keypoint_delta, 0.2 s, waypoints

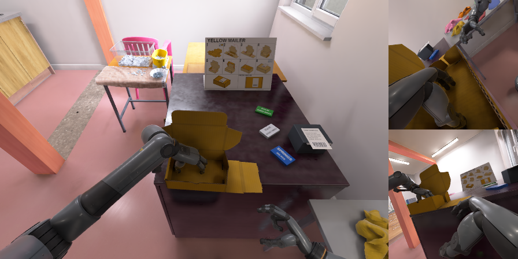R 232 641 173, -88 42 21, 6 -34 94, 75, tips 17 1 124, 28 92 125, 6 92 125, -13 40 67. L -16 597 360, 1 100 7, -100 1 -6, 72, tips 16 -2 124, 28 -91 125, 6 -91 125, -13 -40 67. Base. Head 0 46. Camera 1476, 0 72 70, 100 0 0

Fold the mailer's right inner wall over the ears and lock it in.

R500500501501499505500503497t500500500i500500500m500500500r500500500 L498506501506500499497499499t501499500i500501500m500500500r500499499 B500500500
